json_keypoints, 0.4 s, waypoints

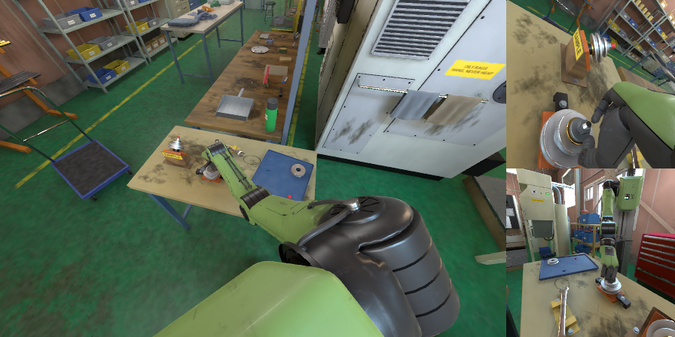R 671 -143 922, 2 -10 -99, 98 18 0, 12, tips 17 28 106, 17 66 108, 7 44 74, -10 41 66. Base. Head -32 54. Camera 113 -40 1614, 50 -31 -81, -53 -85 0
{"arm": {"points": [668.5, -130.7, 1041.6, 655.0, -146.0, 922.3, 686.7, -140.2, 922.3], "thumb": [17.3, 27.6, 106.4], "index": [17.5, 66.0, 107.7], "middle": [6.6, 44.0, 74.0], "ring": [-10.1, 40.6, 65.5]}, "base": [0.0, 0.0, 0.000], "head": [-0.559, 0.935]}

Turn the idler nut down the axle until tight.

{"arm": {"points": [656.9, -101.9, 1042.1, 644.2, -118.2, 922.8, 675.5, -110.3, 922.7], "thumb": [17.8, 27.8, 106.7], "index": [17.5, 66.2, 108.1], "middle": [6.6, 43.7, 73.6], "ring": [-10.1, 40.8, 65.5]}, "base": [-0.1, 0.0, -0.001]}
